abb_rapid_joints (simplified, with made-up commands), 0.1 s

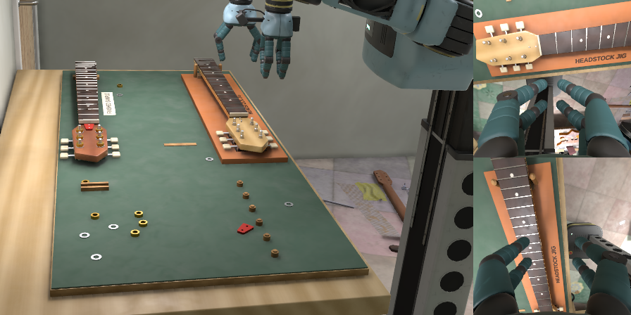R joints 75 86 -75 126 -91 92 40, 368 -341 125, -1 -2 -100, -100 1 1, 66, tips 19 -41 131, 19 41 131, -19 41 131, -19 -41 131. L joints 105 0 -96 101 -76 81 8, 317 -95 157, 0 0 -100, -1 -100 0, 14, tips 19 15 131, 19 -15 131, -19 -15 131, -19 15 131. Torso joints 719. Base. Camera 581 1346 574, -12 -91 -40, -99 10 7
T_ROB_R: MoveAbsJ [75.1,86.1,-74.8,125.8,-91.2,92.2,39.9], v10, fine, tool0;
T_ROB_R: g_MoveTo 66.1;
T_ROB_R: Set_thumb [18.6,-40.9,131.1];
T_ROB_R: Set_index [18.6,41.5,131.1];
T_ROB_R: Set_middle [-18.6,40.8,131.2];
T_ROB_R: Set_ring [-18.6,-41.2,131.2];
T_ROB_L: MoveAbsJ [105.1,0.2,-95.9,101.0,-76.1,81.4,8.4], v10, fine, tool0;
T_ROB_L: g_MoveTo 13.9;
T_ROB_L: Set_thumb [18.6,15.2,131.1];
T_ROB_L: Set_index [18.6,-14.9,130.7];
T_ROB_L: Set_middle [-18.6,-15.1,130.6];
T_ROB_L: Set_ring [-18.6,14.5,130.8];
Set_torso [718.9];
Set_base [0.0,0.0,0.0];

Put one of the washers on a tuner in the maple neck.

T_ROB_R: MoveAbsJ [75.0,86.2,-74.8,125.8,-91.2,92.2,39.8], v20, fine, tool0;
T_ROB_R: g_MoveTo 66.0;
T_ROB_R: Set_thumb [18.6,-40.6,131.1];
T_ROB_R: Set_index [18.6,42.1,131.0];
T_ROB_R: Set_middle [-18.6,41.4,131.2];
T_ROB_R: Set_ring [-18.6,-41.5,131.2];
T_ROB_L: MoveAbsJ [105.1,0.1,-95.8,101.0,-76.1,81.4,8.4], v20, fine, tool0;
T_ROB_L: g_MoveTo 14.0;
T_ROB_L: Set_index [18.6,-15.0,130.6];
T_ROB_L: Set_middle [-18.6,-15.2,130.5];
